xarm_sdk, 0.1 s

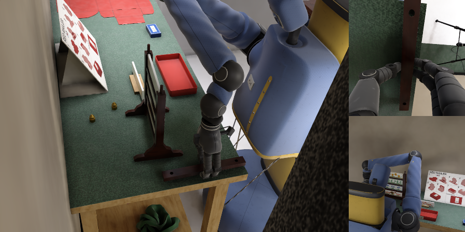R 471 329 34, -1 5 -100, -4 100 5, 24, tips 0 -23 176, 15 23 178, -15 23 178. Base. Camera 830 1099 1010, -22 -71 -67, -97 24 6
arm.set_servo_cartesian([471.3, 328.9, 33.7, 177.3, -0.4, -177.6])
arm.set_gripper_position(132)
arm.move_thumb(0.0, -23.2, 176.2)
arm.move_index(15.2, 23.1, 177.7)
arm.move_middle(-15.2, 22.9, 177.7)
base.move(0.0, 0.0, 0.0)

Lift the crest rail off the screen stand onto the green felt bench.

arm.set_servo_cartesian([470.0, 328.5, 30.9, 177.2, -0.1, -177.8])
arm.set_gripper_position(49)
arm.move_thumb(0.0, 1.9, 165.9)
arm.move_index(15.2, 2.7, 170.1)
arm.move_middle(-15.2, 2.1, 169.8)
base.move(0.0, 0.1, 0.0)
